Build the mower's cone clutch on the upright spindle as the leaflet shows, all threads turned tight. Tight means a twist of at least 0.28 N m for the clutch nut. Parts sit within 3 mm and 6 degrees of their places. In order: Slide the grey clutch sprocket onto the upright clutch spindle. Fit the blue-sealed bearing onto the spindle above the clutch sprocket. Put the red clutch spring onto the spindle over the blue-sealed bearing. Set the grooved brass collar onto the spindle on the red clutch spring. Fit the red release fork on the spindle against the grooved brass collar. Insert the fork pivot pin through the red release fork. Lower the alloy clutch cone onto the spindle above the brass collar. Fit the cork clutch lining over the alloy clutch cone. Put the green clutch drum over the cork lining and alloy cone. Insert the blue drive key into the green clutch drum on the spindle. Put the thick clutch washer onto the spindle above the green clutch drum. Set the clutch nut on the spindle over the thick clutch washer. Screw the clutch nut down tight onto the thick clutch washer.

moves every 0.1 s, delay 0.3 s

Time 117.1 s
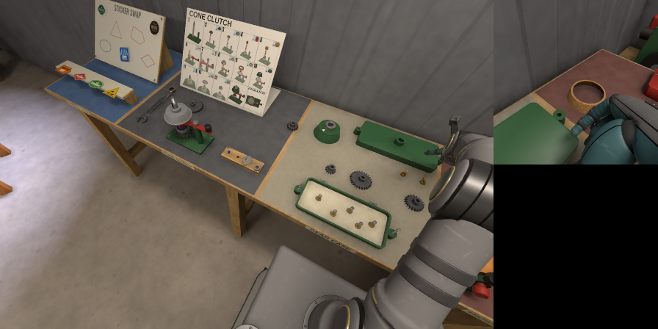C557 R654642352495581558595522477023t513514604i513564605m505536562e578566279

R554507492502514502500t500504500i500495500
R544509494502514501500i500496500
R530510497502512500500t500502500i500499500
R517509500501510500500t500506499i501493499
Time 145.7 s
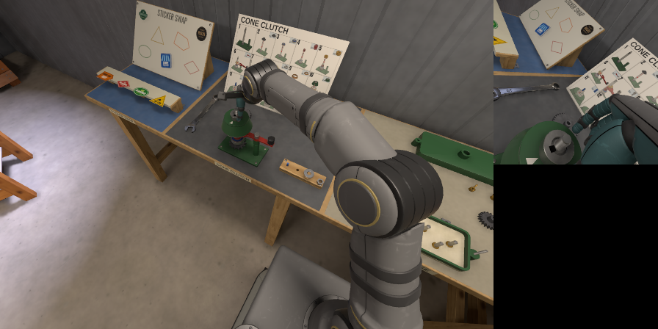C556 R495617375481598498492500600032t513508605i513569606m506536562e542561280

R541504474503479489500
R540507472504479489500
R539510471504479489500
R539513471505479489500
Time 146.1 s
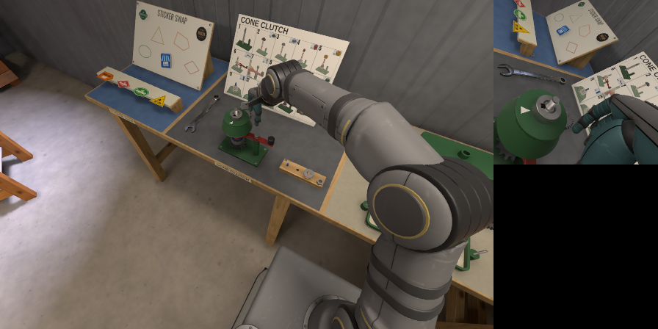C556 R507616369494600499470500596032t513508605i513569606m506536562e549556275

R539515472506478489500
R538518474506478490500
R537521476507479490500
R533525479507479491500
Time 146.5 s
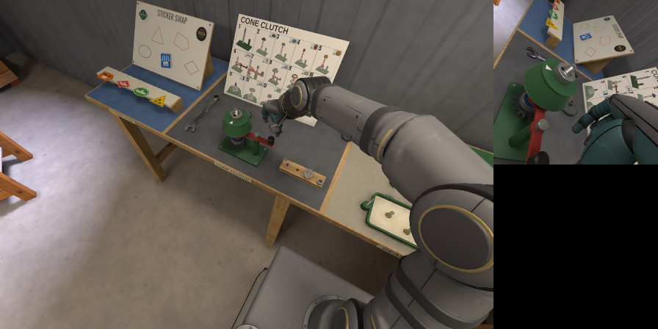C557 R521617360506600504449500586032t513508605i513569606m506536562e556549266

R528530482508479491500
R521534487508479492500
R514537492508480493500
R508534496508483495500
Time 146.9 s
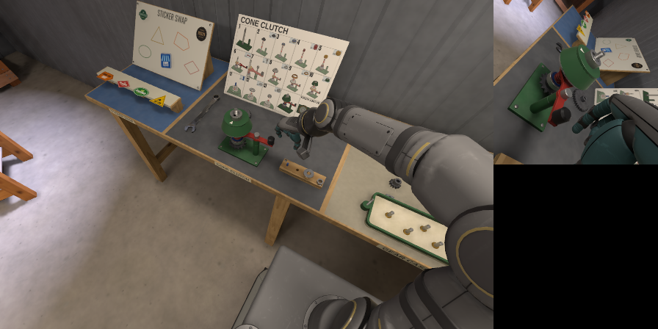C557 R532624353514598514430500571032t513508605i513569606m506536562e560547259

R504528499506487496500
R501519500504491497500
hold
hold
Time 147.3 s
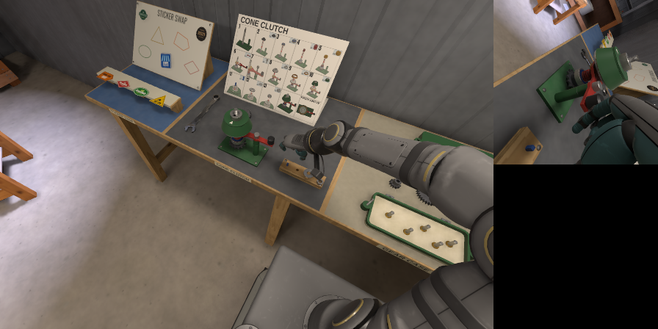C557 R537635350517595526416499555032t513508605i513569606m506536562e569549261

R501501500
hold
hold
R498509501500499500500t500502500i500498500
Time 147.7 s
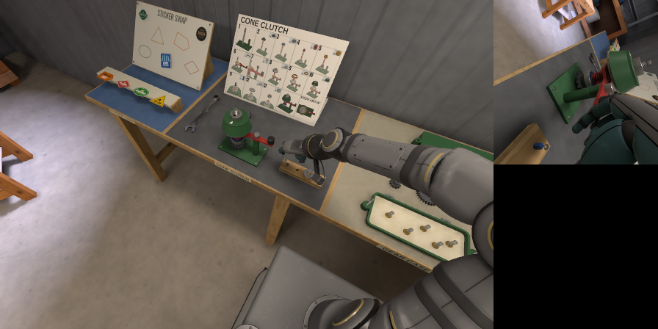C557 R536639351517594530413500550032t513508605i513569606m506536562e573552263

R496518501t500507500i500492500
R495526502500498501500t500511500i500489500
R497527503t500510500i500488500
R499524504t500509500i500494500
R501520504t500505500i500496500
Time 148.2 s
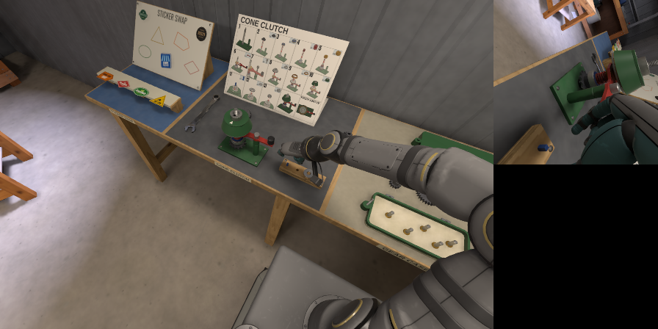C557 R536642351517594530413500549026t513512605i513565606m506536562e574553265

R501513503t500502499i500496499
Rt500508498i501490498m500500499
Rt500501500i500499500m499500500
hold
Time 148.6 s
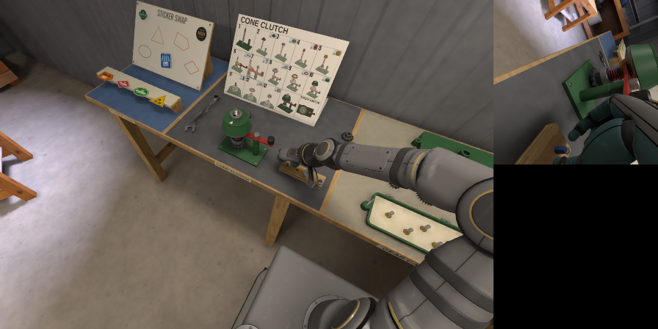C557 R535650352516594530412499548012t513521605i513557606m506536562e577557270

hold
Rt500499500
Rt500505500i500495500
hold
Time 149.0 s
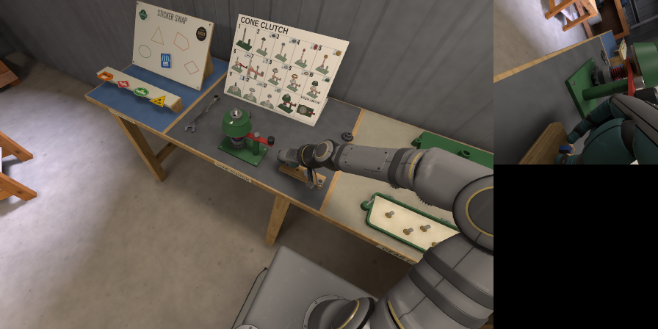C557 R535651352516594530412499548009t513524605i513554605m505536562e577558272

Rt500506500i500494500
Rt500506500i501494500
Rt500505500i501494500
Rt500505500i501494500
hold
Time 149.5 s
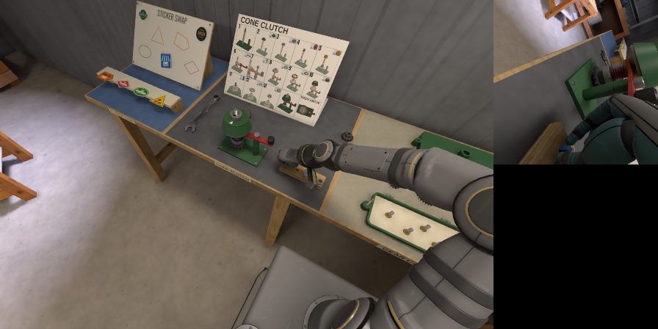C557 R535651352516594530412500548003t513527605i513550606m505536562e577558272

Rt501505498i501494498m501500499
Rt501508497i501492497m501500497
Rt501506497i500496498
R501496500i500498499m500500497
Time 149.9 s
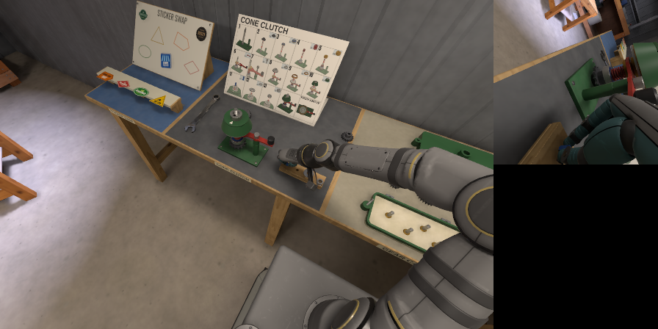C557 R535651352516594530412499548000t512531605i514546606m505536562e577558272

R501489500t501507498m500500498
R504478498m500500498
R509466496
R517456492
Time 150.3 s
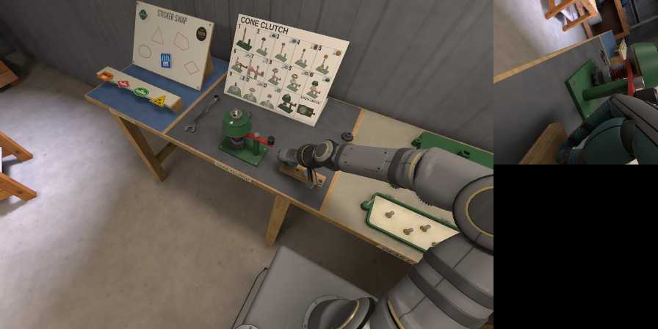C557 R535651352516594530412500548000t513530605i514544606m506536559e577558271

R525449488
R533446484
R538446482t501509498i500497499m500501499
R540447480t501510497
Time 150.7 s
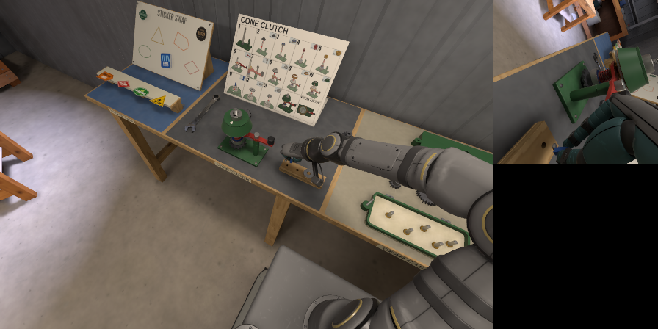C557 R537642351516594530412499548000t513529605i514544606m506536558e576554265

R542447479499501500500i501496498m500501498
R541449478t502510497i501495498m500500498
R539453478i501494498m500500498
R534460480499501500500m500500498e498499472
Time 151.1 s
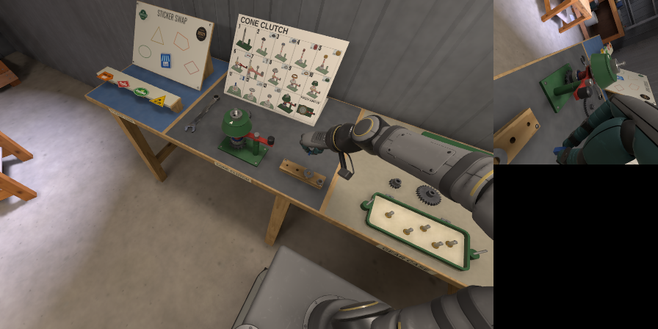C557 R548624346516594530412499548000t512530605i514544606m506537557e575549250

R527468484m500500498e500500479
R518478489e500500486
R510488494
Rt501508498i500497499
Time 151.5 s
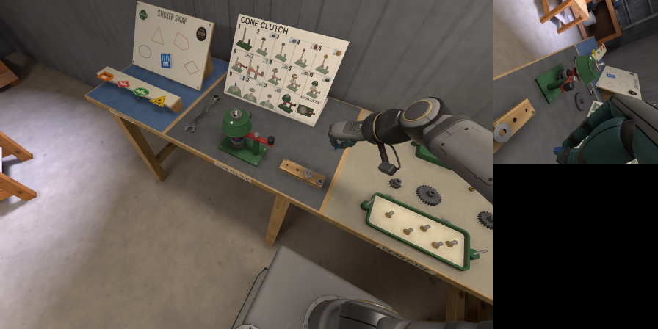C557 R561609339516594530413500549000t513530605i514544606m506537555e573547239

Rt501506498i500499499m500500501
Rm500500502
Rt501507498m500500503
hold
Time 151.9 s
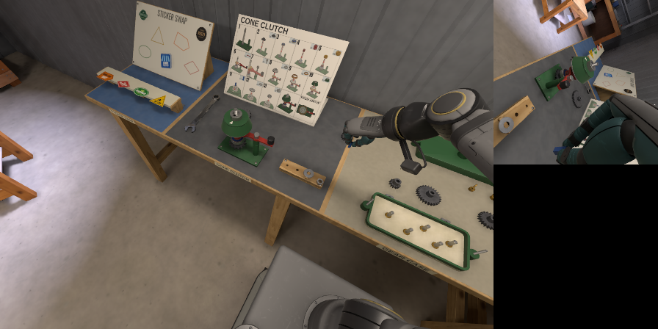C557 R565603336516594529413500550000t513530605i514544606m506537553e573547236

hold
hold
R500501501
hold
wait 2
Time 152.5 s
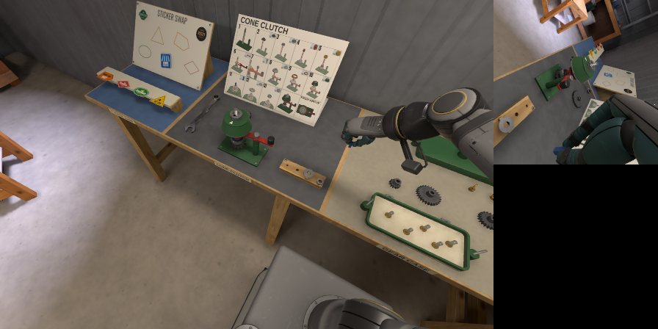C557 R565603336516594529413500550000t513529605i514544606m506537556e573547236

hold
B500502500
B499509500
B499520500
B498531500
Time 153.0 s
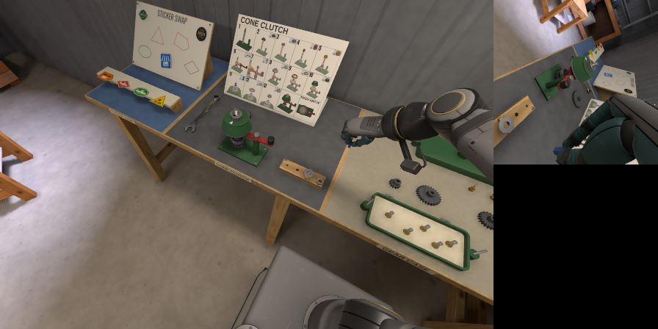C557 R565604337516594529413500550000t513530605i514544606m506537556e573547236

B498541500
B497549501
B496556501
B496561500
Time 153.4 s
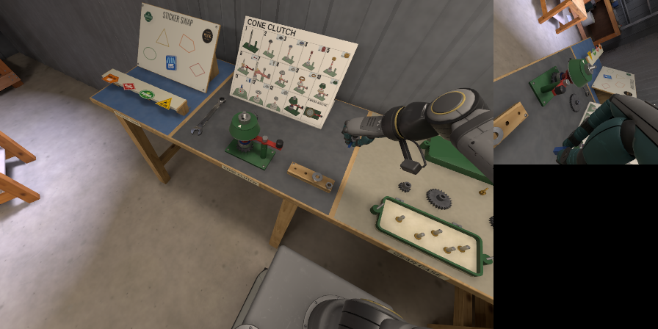C556 R558601337516594529413500550000t513530605i514544606m506537556e567545236

B496565500
B496567500
B496568500
B496566501
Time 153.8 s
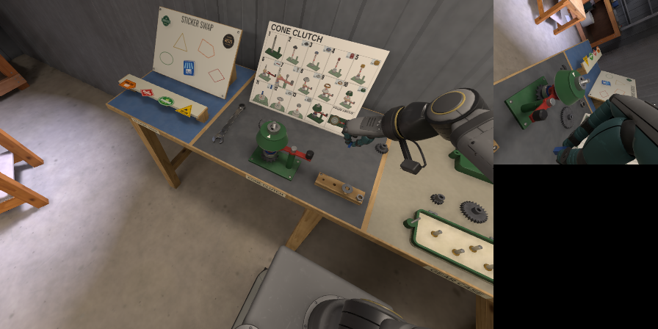C557 R562606334517594529414500550000t513530605i514544606m506537556e572550232

B496563501
B497558500
B497551500
B497543500
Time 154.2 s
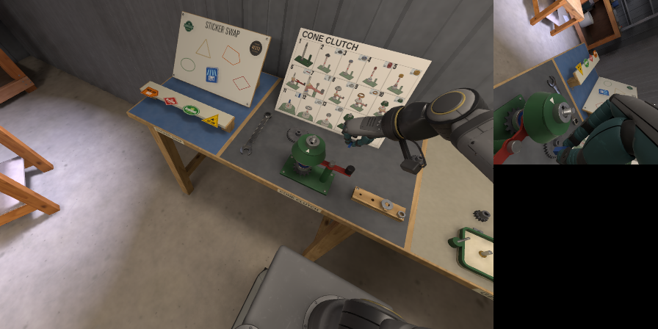C557 R562605337516594529413500550000t513530605i514544606m506537556e574548235

B498535500
B499525500
B499514500
hold
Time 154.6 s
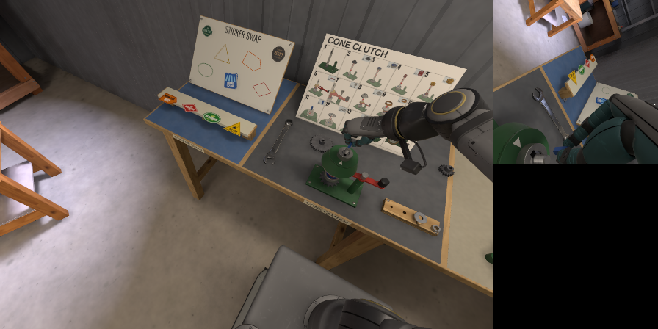C557 R566604334517594529414500550000t513530605i514544606m506537556e573547232

hold
hold
hold
R506503496
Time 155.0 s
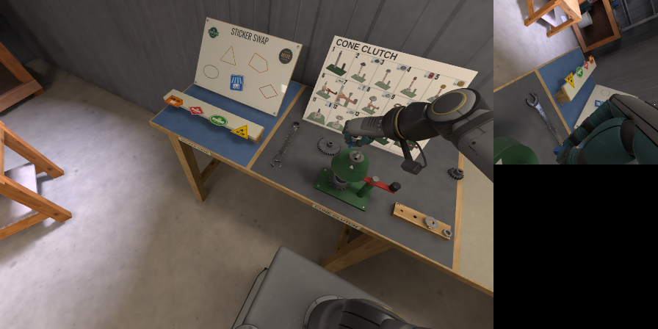C557 R564604336516594529413500550000t513530605i514544606m506537556e572547235

R513507491
R518512488
R519516489
R516517493500501500500
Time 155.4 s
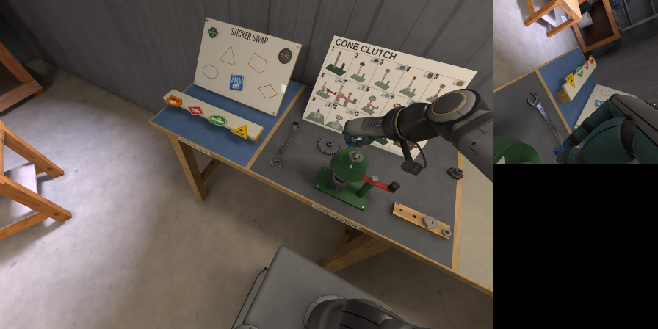C557 R564605335516594529413500550000t513530605i514545606m506537556e572548235

R512515497
R506511499
hold
hold
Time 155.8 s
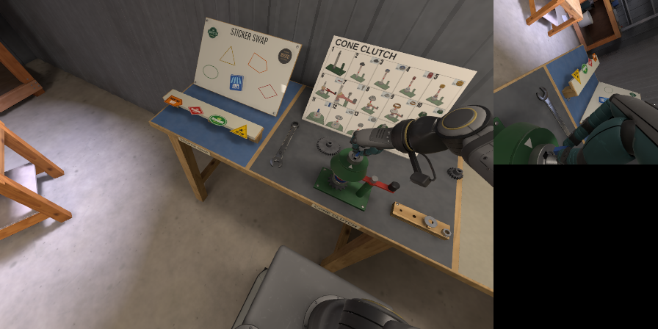C555 R571607333517594529414499552000t513530605i514545606m506537556e575546233

hold
hold
R500501503499501499500
R500503505
R500504505498501499500
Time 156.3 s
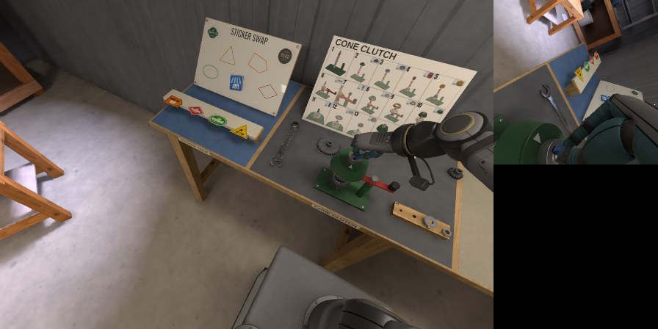C555 R572609333517594529415500552000t513530605i514545606m506537556e576546233

R500504504
R500504502
R500504501
hold
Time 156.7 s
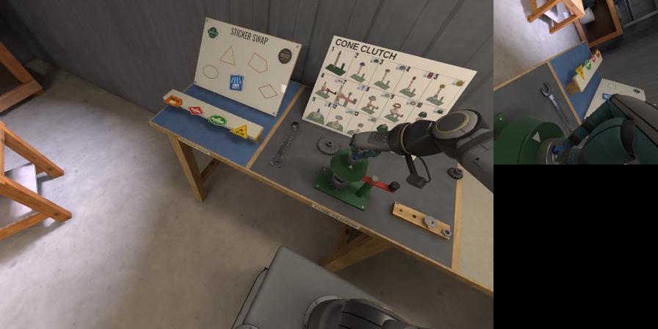C557 R571613333518595527414501551000t513530605i514545606m506537556e575549234

hold
hold
hold
R501501501
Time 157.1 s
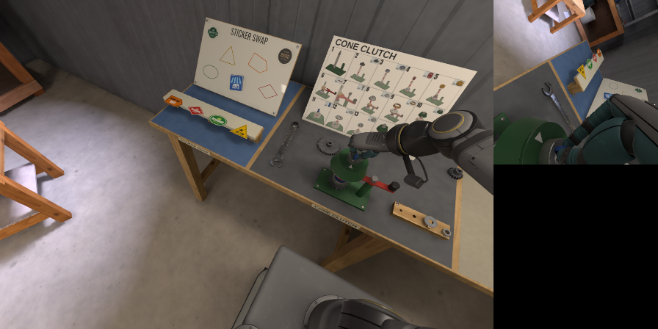C555 R572611335518595527415502553000t513530605i514545606m506537556e575546236

R501502501
hold
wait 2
Rt500505498i500498499m500500501
Rt500502500i500499500m500500501
